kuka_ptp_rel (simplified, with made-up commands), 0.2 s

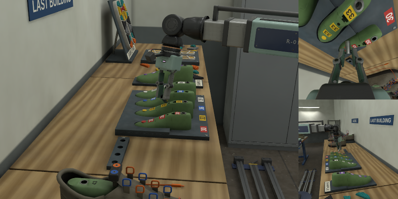R joints 19 91 47 47 13 -88 109, 604 -138 115, 14 19 -97, -79 61 1, 18. Torso joints 682. Camera 547 1041 517, 8 -94 -34, -100 -9 2

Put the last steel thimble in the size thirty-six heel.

PTP_REL {A1 9.56, A2 -0.86, A3 -3.2, A4 -3.2, A5 12.54, A6 -1.54, A7 -9.02}
GRIP(0.0)
